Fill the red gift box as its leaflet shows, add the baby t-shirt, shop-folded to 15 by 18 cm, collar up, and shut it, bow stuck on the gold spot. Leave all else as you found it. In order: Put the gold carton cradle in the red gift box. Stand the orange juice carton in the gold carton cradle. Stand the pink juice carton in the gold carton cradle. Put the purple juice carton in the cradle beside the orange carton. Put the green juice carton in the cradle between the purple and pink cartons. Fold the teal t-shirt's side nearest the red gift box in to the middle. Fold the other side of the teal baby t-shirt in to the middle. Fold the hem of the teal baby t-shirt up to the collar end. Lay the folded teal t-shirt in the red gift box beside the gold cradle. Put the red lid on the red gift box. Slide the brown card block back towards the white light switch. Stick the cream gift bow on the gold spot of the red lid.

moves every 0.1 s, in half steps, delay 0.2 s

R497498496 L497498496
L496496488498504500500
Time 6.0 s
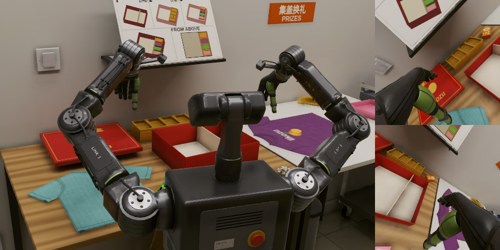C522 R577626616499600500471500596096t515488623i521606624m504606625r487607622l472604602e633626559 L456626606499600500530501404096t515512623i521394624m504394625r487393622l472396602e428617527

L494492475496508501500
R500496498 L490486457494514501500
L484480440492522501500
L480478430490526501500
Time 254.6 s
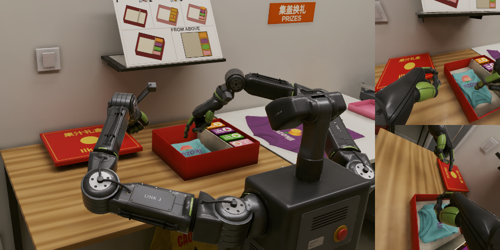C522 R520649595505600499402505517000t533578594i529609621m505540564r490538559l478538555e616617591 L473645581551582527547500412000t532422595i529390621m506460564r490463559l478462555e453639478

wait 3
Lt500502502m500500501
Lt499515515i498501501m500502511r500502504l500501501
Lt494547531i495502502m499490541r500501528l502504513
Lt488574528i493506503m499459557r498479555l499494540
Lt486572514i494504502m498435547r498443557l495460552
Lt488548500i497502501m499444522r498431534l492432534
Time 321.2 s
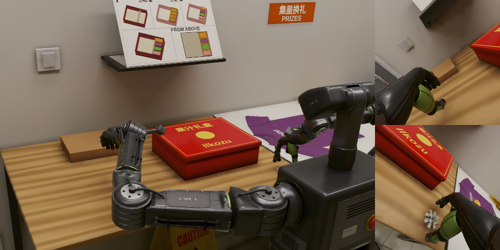C522 R595674595500600500453500588077t515502625i523596627m506591625r490540566l479539559e682622592 L449659577481592535542540419037t515479624i521427625m504427625r488426621l472424609e473640465

Rt500499500i500502498m500501500r500501500l500500501 L509490489
Rt500501500i500502499m500499500
Rt500508500i500502499m500497500r500500499l500500499
Rt501518500i500499500m500492499r500500497l501500497
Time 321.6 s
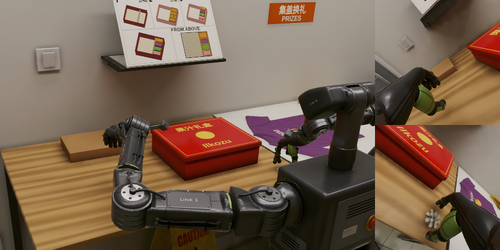C522 R595675595500600500453500588074t515504625i523594628m506590625r490540565l479539559e682623593 L452657573483593533543537418040t515480624i521426625m504425625r488425621l472423609e473639462

Rt501519499i500498500m500492499
R502502500t500491499i501501497m500505500r500500502l500500501 L502498500
R502504500i501503497
R502508500t499486500m500506501r500500502l500500502
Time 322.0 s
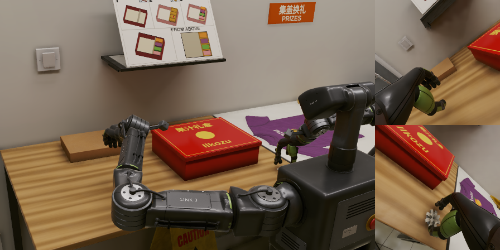C522 R595676595500600500453500588054t516518625i523590628m506584625r490540564l479539557e682623593 L452657573483593533543537418040t515480624i521426625m504425625r488425621l472423609e473639462

R502512498i500499499m500501500r500500501
R502514498t500502500i500501500
R502512500t500507500i500499500m500497500r500500499
R502506500t500501500i500498500m500499500r499500500
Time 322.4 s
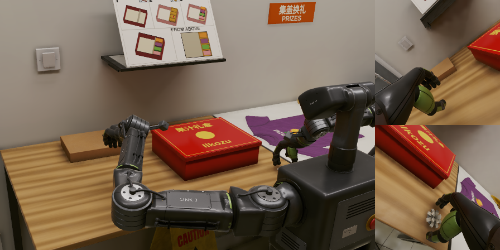C522 R595678595500600500453500588072t515504625i524591626m506590625r490540566l479539559e681624593 L452657573483593533543537418040t515480624i521426625m504425625r488425621l472423609e473639462

Rt500505500i500497500m500496500r500500499
Rt500496500i500499500m500501500r500500501
Rt500497500m500501500
hold
Rt500510500i500489500m500488500
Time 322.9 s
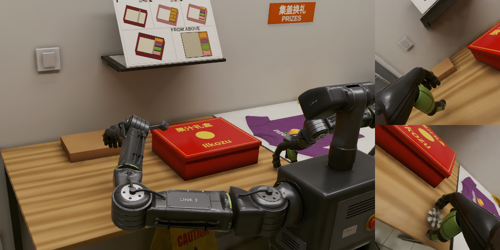C522 R595679595500600500453500588065t515508625i523589626m506588625r490540566l479539559e681625593 L452657573483593533543537418040t515480624i521426625m504425625r488425621l472423609e473639462

Rm500488500
Rt500510500i500490500m500488500
Rt500510500i500488500m500488500
Rt500505500i500488500m500493500
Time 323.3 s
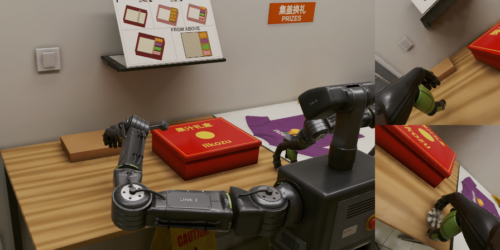C522 R595679595500600500453500588051t515514625i523580626m506579625r490540566l479539559e681625593 L452657573483593533543537418040t515480624i521426625m504425625r488425621l472423609e473639462

Rt500502499i500500499m500499499r500500499
R502500498t500507499i500501499m500498498r500500497l500501498
Rt500510498l501500497
Rt501511499i499495500m500494499r500500497l501500497
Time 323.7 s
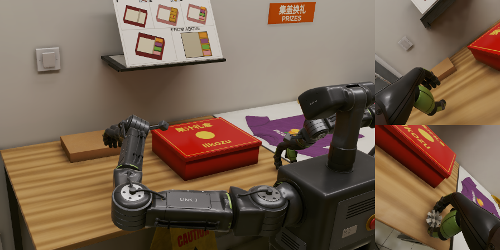C522 R595679595500600500453500588045t515515625i524573626m506575626r490540566l479539559e681625593 L452657573483593533543537418040t515480624i521426625m504425625r488425621l472423609e473639462

Rm500493499r500500497l501501498
Ri499494499m500492499r500500497l501500498
Ri500495499r500500497l500500498
Rt501510499r500500497l500500498
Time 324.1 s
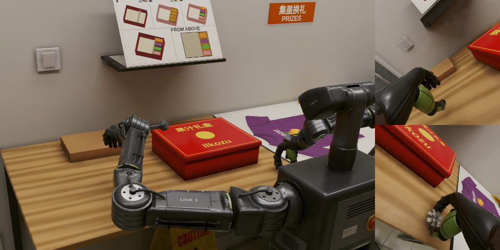C522 R595679595500600500453500588042t515517624i523574626m506575625r490540562l479540556e681625593 L452657573483593533543537418040t515480624i521426625m504425625r488425621l472423609e473639462

Rl500500498
Rr500501497l500501498
hold
hold
Rt500511498i500495499m500493498r500501499l500501499
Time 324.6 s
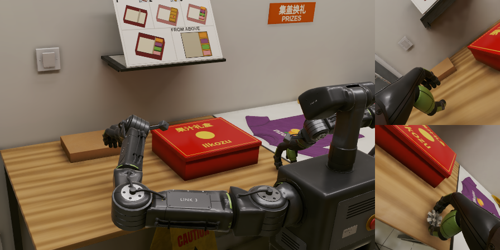C522 R595679595500600500453500588040t515518625i524572625m506573625r490540558l479540552e681625593 L452657573483593533543537418040t515480624i521426625m504425625r488425621l472423609e473639462

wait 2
Rr499501499l500501499
R502494500t501508499m500494499
R502488500t501507499i499497500m500495499r499501499
R502478500t501506499r500501500
R502470500i499498500m500496499l501499501
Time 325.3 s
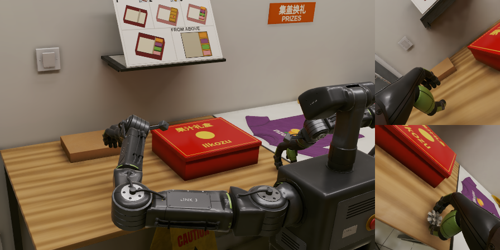C522 R595678595500600500453500588036t515520624i524571625m507572625r490542556l478542551e681624593 L452657573483593533543537418040t515480624i521426625m504425625r488425621l472423609e473639462

R502466500t500504500i500499500m500497500r500500502l501499502e505482491
R502464498t500503500m500498500r500499503l501499503e503480492 Le500494498
R502468498t500502500i501500500r500499503e501486494
R500474500t500501500r500499503l500499503e499488496
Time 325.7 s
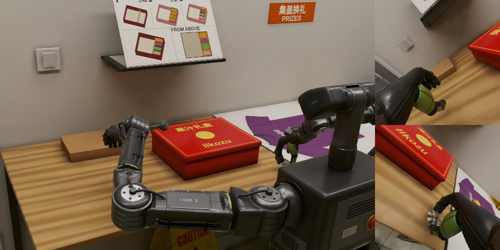C522 R595673595500600500453500588036t515520624i524571625m507571626r490542557l478541552e682622592 L452657573483593533543537418040t515480624i521426625m504425625r488425621l472423609e473639462

R502484500r500499503
Ri499500500m500499499r500499503l500499503
Rt500501500
Rr500500502l501499502
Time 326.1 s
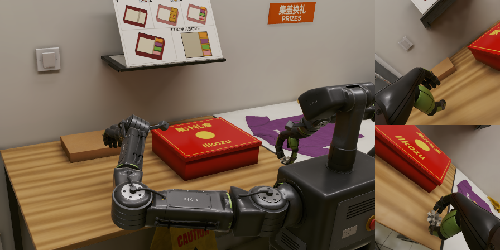C522 R595668595500600500452500588037t515519625i524571625m507572626r490541561l478540555e682619591 L452657573483593533543537418040t515480624i521426625m504425625r488425621l472423609e473638462

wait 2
Rr500500501
R502500500
Rt500502499
Rt500503499
Rr500500499
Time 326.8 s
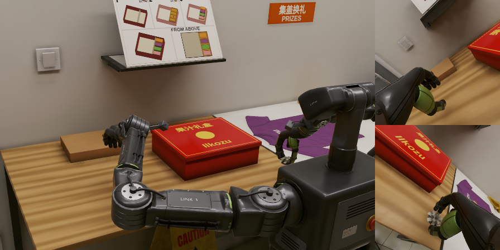C522 R595668595500600500453500588038t515518625i523571625m507572625r490541564l479539558e682620591 L452657573483593533543537418040t515480624i521426625m504425625r488425621l472423609e473638462

Rt500506500i500499500m499497500r500500498l500501499
R502496500t500506499i500498499r500500497l500501498
R500486500t500506499m500496499r500500497
R498472500i500497499l500501498
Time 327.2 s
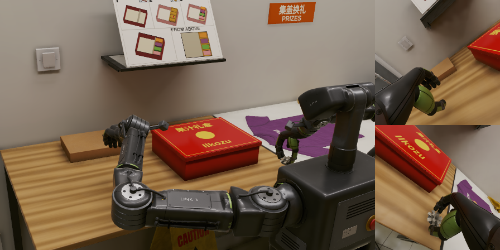C522 R595668595500600500453500588038t515519624i523572625m506572625r490541563l479539557e682620591 L452657573483593533543537418040t515480624i521426625m504425625r488425621l472423609e473638462

R496454503500498500500r500501498
R494444503500496500500t499506499l500500498
R488442504500494500500i500498500
R484446504
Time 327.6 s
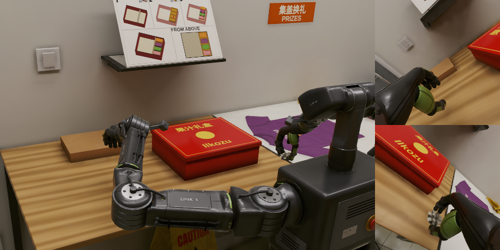C522 R594663596500600500452500588037t515519624i524571625m506572625r490541560l478541555e682618591 L452657573483593533543537418040t515480624i521426625m504425625r488425621l472423609e473638462

R477456509500494500500r500500499
R469466512500494502500
R460476516500492502500e467484507
R450484519500492500500e457480508
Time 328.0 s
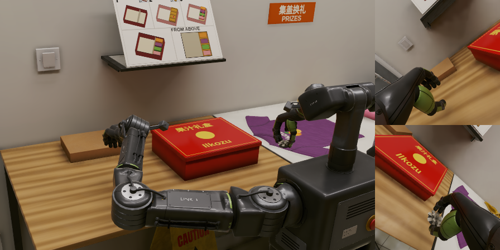C522 R591652597500600500449500586036t515520624i524571625m506572625r490542559l478540554e679613590 L452657573483593533543537418040t515480624i521426625m504425625r488425621l472423609e473638462

R446490522500492500500
R444492522500490500500
R446492522500490502500
R446492520500490502500t501505500
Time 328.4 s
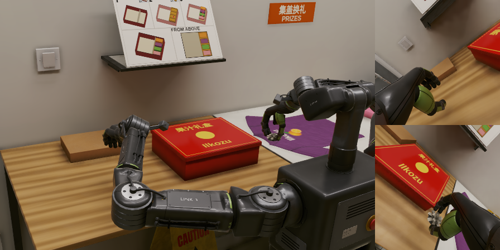C522 R580648601500600499444500583036t515520624i524570625m506572625r490541559l478540553e670610592 L452657573483593533543537418040t515480624i521426625m504425625r488425621l472423609e473638462

R446492520500492502500
R444492520500492502500
R446492522502490500500t501504499i500499500r500500501l501500501
R446492522502490500500t500503500
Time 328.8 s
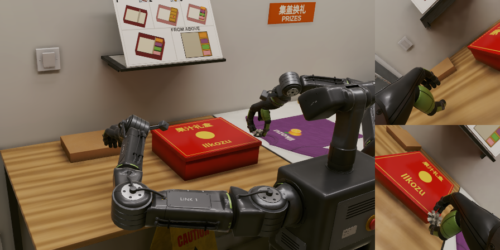C522 R568647606500600499438501578036t515520624i524570625m506571625r490541559l478540553e659609595 L452657573483593533543537418040t515480624i521426625m504425625r488425621l472423609e473638462

R446492522500492502500t500502500m500498500r500500502l501500502e450496501
R446494522500492502500i500499500r500499502
R446496522500492502500t500502500r500499502l500500502
R446500522500492502500r500499502
